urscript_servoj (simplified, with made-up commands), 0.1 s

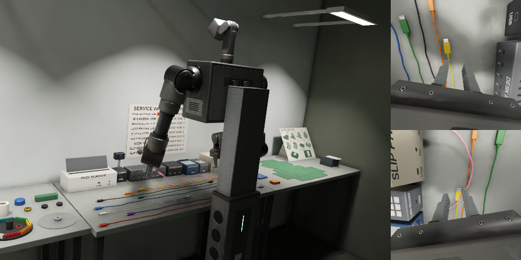R joints -5 13 -5 102 18 -94 63, 389 -376 835, 6 -20 -98, -96 -28 0, 29. L joints 9 10 -41 95 16 -100 94, 415 161 835, 7 19 -98, 94 -35 0, 29. Torso joints 919. Base. Camera -1086 1131 1436, 75 -64 -17, -64 -76 10
right: servoj([-0.0875, 0.2332, -0.0860, 1.7799, 0.3101, -1.6388, 1.0947])
right: rq_move(188)
left: servoj([0.1571, 0.1747, -0.7189, 1.6620, 0.2803, -1.7409, 1.6342])
left: rq_move(188)
set_torso([0.919])
set_base([0.000, 0.000, 0.0000])

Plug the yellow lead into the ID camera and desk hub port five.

right: servoj([-0.0767, 0.2370, -0.1470, 1.7584, 0.3870, -1.6610, 1.2481])
left: servoj([0.1315, 0.1862, -0.6894, 1.6581, 0.3473, -1.7411, 1.7138])
set_base([0.000, 0.000, 0.0003])
